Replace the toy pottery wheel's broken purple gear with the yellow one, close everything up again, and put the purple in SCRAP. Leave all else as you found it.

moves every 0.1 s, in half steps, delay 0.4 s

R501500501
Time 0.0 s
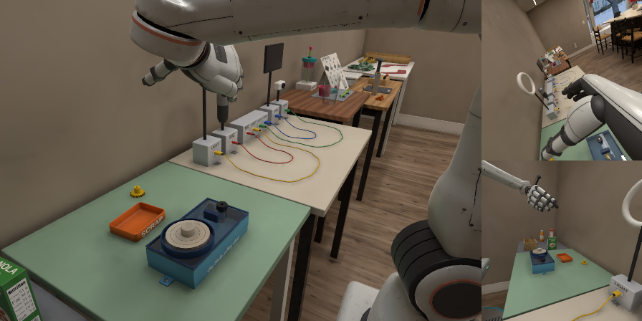C525 R472532422450551570583504556137t521485675i530648677m506649678r482650673l460647646e580496342

hold
Ri501500500m501500500r500485502l500497502
R503498500i503500500m502500500r501441491l502469509
Rm503500500r502416458l509424494
Ri503501500r503428424l511413455
Rr501466432l506444432
Rr501493463l502483450
Rr501500491l501500480
Ri500499500r501500498l501501494
R503508494496500499500t500506502i500494501m500494500l501501495
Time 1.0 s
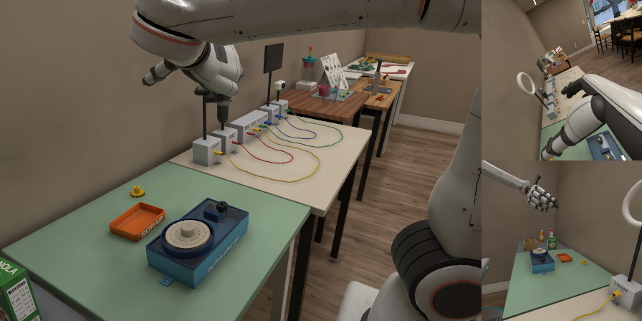C525 R473532422450551570583504556137t521485675i533649677m508649678r484564632l468572640e580496342

R503522486490500493500t500511502i500489501m500488500
R503544472482500487500t500511501i500492499m500488500
R506566458473500481500i500496498m500495500
R506584446465500476500i500502498m500496500
R506592443462502473500i500501500m500499500
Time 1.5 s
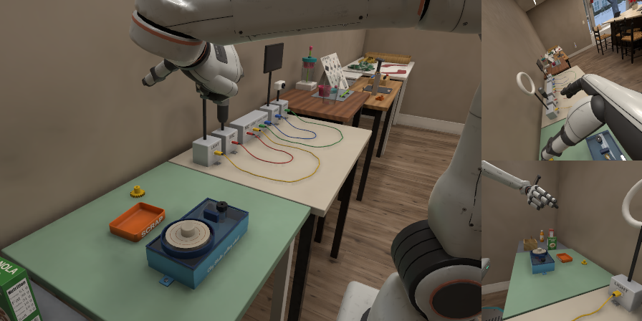C525 R473532421451552569583504556137t521485675i534643679m509648678r486557594l470555586e580496342

R506598441458502471500t500508501i500496501m500494500r500500498l500500498
R506598441458500471500t500502500i500498500m500498500r500500499l500500499
R508598442458500471500t500508501i500496500m500497500r500500499l500500499
R506598443459500473500t500498500i500501500m500501500r500500501l501500501
R505598445459500473500i500501500
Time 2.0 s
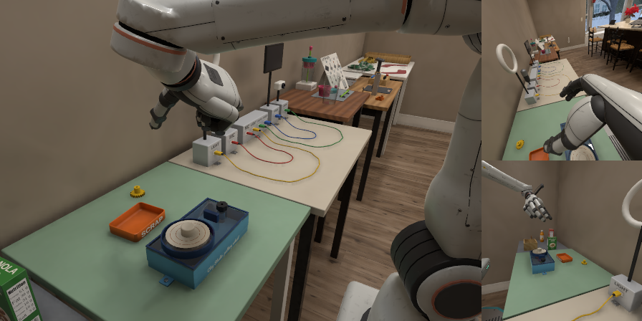C525 R474553408463577553584503554119t522496677i534636678m509636678r486557594l470555585e574496342

R506588449462500476500
R506570460470500481500
R504548473479500487500
R503526486487500493500
hold
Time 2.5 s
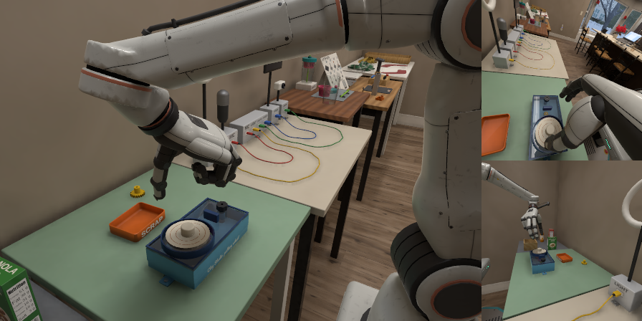C525 R477582390487597520585500553112t521500677i534633678m509634678r486557594l470555585e560498344

R503500500
hold
hold
hold
hold
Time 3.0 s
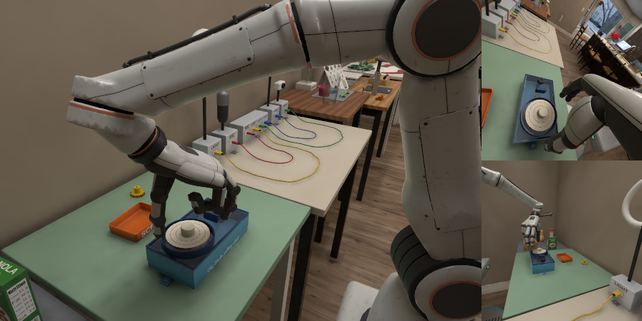C525 R478594383499600503585499553114t521499677i534634678m509634678r486557594l470555585e551501346

R504496501
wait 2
R501500501
hold
Rt500501500i500497500m500497500
R501502504t500506500i500492500m500491500
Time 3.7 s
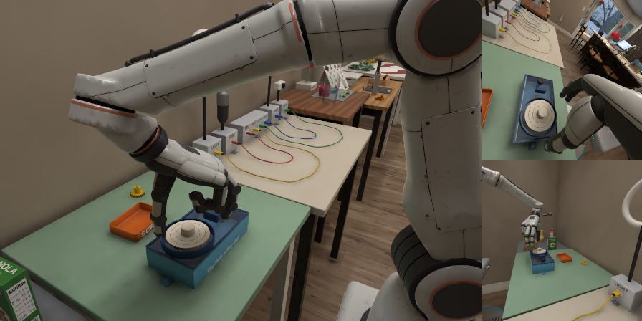C525 R478594383498600503585500553114t521499677i534634678m509634678r486557594l470555585e552500346

R499504507t500509500i500489500m500488500
R499506507t500509499i500489500m500488500
R499506507t500509499i500489500m500488500
R499506507t500509500i500489500m500488500
R499506507t500511500i500488500m500488500
R499506507t500511500i500488500m500488500
R499504507t500510500i500489500m500495500
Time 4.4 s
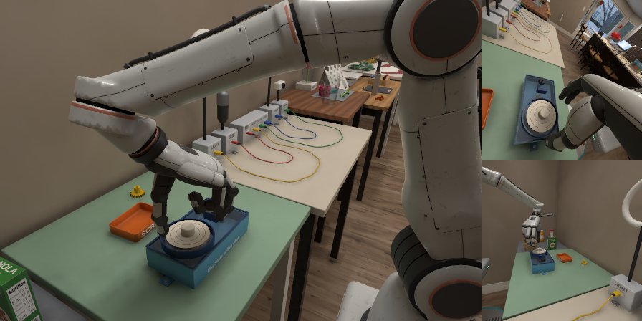C525 R477595384498600503585500553094t522507677i533623678m509622678r486557594l470555585e551501346

R499504507t500510500i500494500m500495500
R499506507t500499500i500499500m500499500
R499506507t501511498i500493498m500491498r500501498l500500498
R497506508t500501500i500499500m500498500r500501500l500500499
R497506508t500504500i500499500l501500500
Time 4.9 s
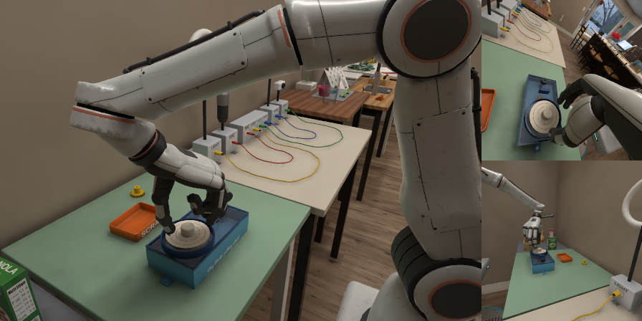C525 R477597386498600503585500553061t522523677i533605678m509605678r486557594l470555585e549501347

R499506507t500504500i500499500m500499500l501500500
R499506507t501520496i499490498m500491497r500500497l500501497
R499504507t500502500i500499500m500499500r500499500l500500501
R499506507t499496501i500504501m500504501l500500501
R499506507r500500502
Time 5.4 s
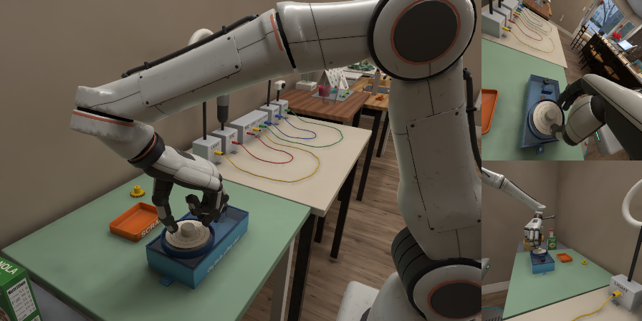C525 R475599388498600503585500553050t522530676i534600678m509600678r486558593l470555584e547502347

R499506507
R499504507
R499506507
R500506506
R501506504
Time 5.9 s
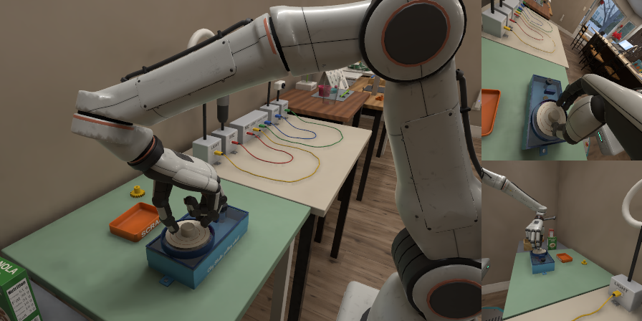C525 R474601390498600503585500553046t521533676i533600678m509600678r486557593l470556584e546503348

R501506501
R503506500
R503506500
R501506501
R501506501
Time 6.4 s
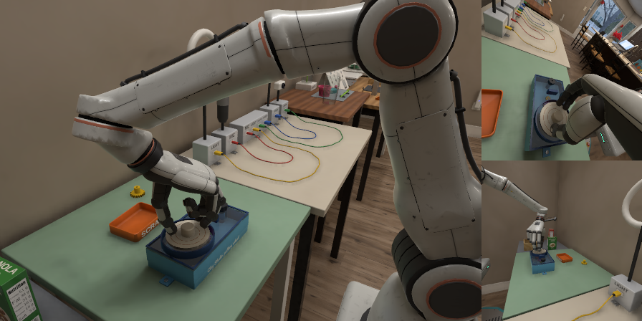C525 R474603391498600503585500553048t521532677i533601678m509601678r486557594l470556585e544503349

R503506500
R503506500
R503498500
Rm501500501
hold
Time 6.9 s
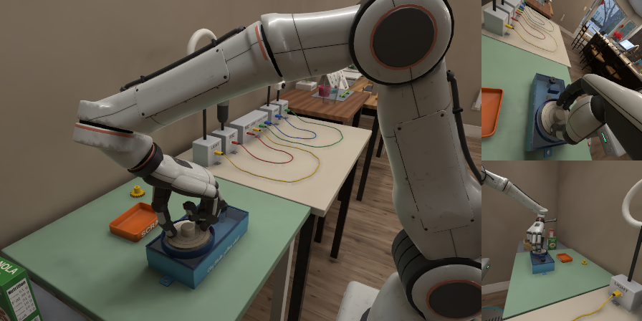C525 R473605391498600503585500553048t521532677i533601678m509601678r486557594l470556585e544504349

hold
hold
hold
R501498499t500504500i500495500m500495500
Rt500505500m500494500
